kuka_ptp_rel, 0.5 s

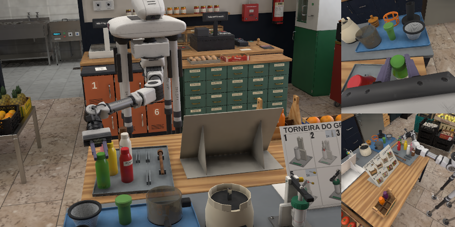R joints 4 90 93 59 147 70 -81, 988 -341 147, 86 9 -50, 10 -100 0, 33. Torso joints 600. Base. Camera 2371 -331 776, -93 18 -33, 21 98 -4

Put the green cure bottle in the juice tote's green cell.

PTP_REL {A1 0.62, A2 7.12, A3 -4.72, A4 -1.80, A5 -5.90, A6 3.56, A7 7.47}
GRIP(22.6)
